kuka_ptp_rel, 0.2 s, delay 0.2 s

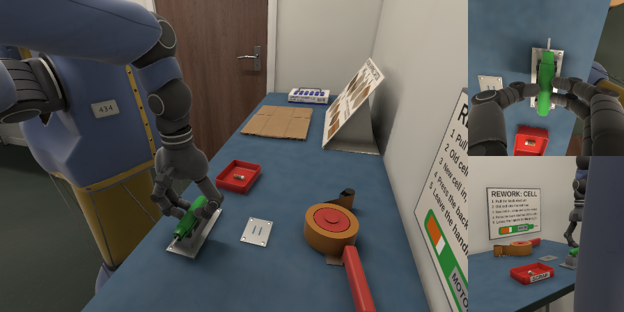R joints 121 30 -110 134 -69 15 -11, 534 -75 62, 1 0 -100, -91 -41 -1, 17, tips 0 -22 159, 15 19 160, -15 18 160. Torso joints 506. Camera 907 -317 444, -60 64 -48, 74 67 -5

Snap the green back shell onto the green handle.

PTP_REL {A1 -0.30, A2 -0.02, A3 -0.11, A4 0.14, A5 0.05, A6 -0.41, A7 0.11}
GRIP(2.5)
